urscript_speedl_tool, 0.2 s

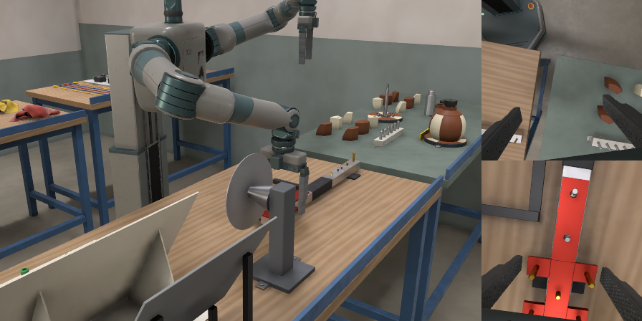R 116 605 1319, 0 100 0, 79 0 -61, 124. L 258 278 2001, 0 100 0, 31 0 95, 128. Base. Camera 648, 0 33 94, 100 1 0

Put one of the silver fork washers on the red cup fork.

speedl(in_tool([-0.001, 0.002, -0.012, 0.00, 0.00, 0.00]), a=5) # right
rq_move(9) # right
speedl(in_tool([0.000, 0.000, 0.000, 0.00, 0.00, 0.00]), a=5) # left
rq_move(0) # left
set_base([0.000, 0.000, 0.00])
